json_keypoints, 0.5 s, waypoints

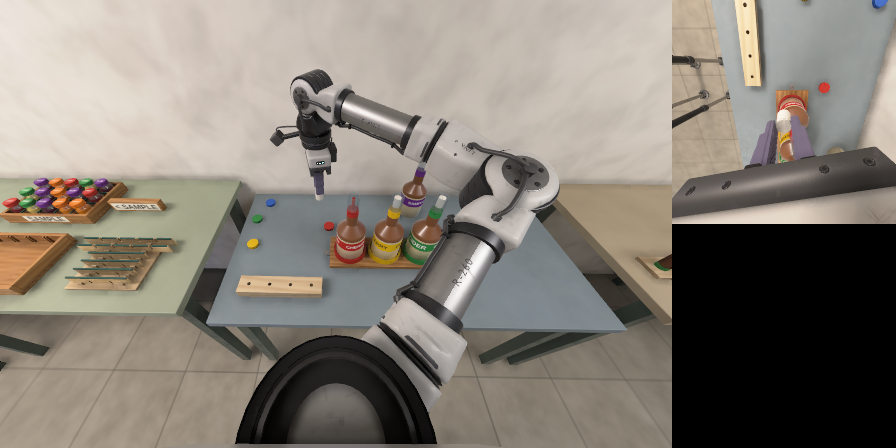R 717 45 1093, 0 0 -100, 98 21 0, 20. Base. Head 0 48. Camera 249 0 1465, 67 0 -74, 0 -100 0
{"arm": {"points": [716.8, 45.0, 1213.5, 697.2, 41.3, 1093.4, 736.6, 49.7, 1093.5]}, "base": [0.0, 0.0, 0.000], "head": [0.001, 0.837]}

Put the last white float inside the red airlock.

{"arm": {"points": [749.0, -50.3, 1207.5, 730.8, -54.4, 1087.5, 767.2, -46.6, 1087.5]}, "base": [0.5, 0.2, 0.000], "head": [0.000, 0.835]}
